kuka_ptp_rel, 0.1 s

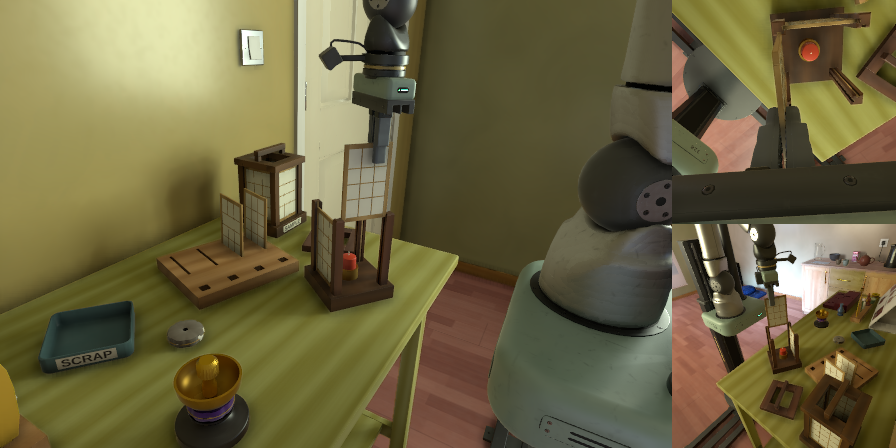R joints -25 -1 -27 127 -1 55 -56, 385 -16 274, 0 0 -100, 81 -59 0, 3. Torso joints 524. Base. Camera 122 605 442, 43 -81 -40, -87 -49 4

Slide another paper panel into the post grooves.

PTP_REL {A1 0.27, A2 1.42, A3 -0.06, A4 1.20, A5 0.84, A6 -2.46, A7 -0.86}
GRIP(0.0)
